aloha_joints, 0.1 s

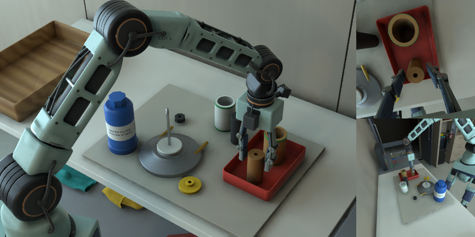R joints 35 40 -15 87 12 56 -34, 423 -391 96, 0 1 -100, -34 -94 -1, 60. Torso joints 366. Base. Camera -664 -538 1116, 74 23 -63, 27 -96 -4
[0.606, 0.692, -0.265, 1.512, 0.212, 0.974, -0.589, 0.44, 0.366, 0.000, 0.000, 0.000]

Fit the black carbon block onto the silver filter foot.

[0.606, 0.692, -0.265, 1.511, 0.212, 0.975, -0.589, 0.47, 0.366, 0.000, 0.000, 0.000]
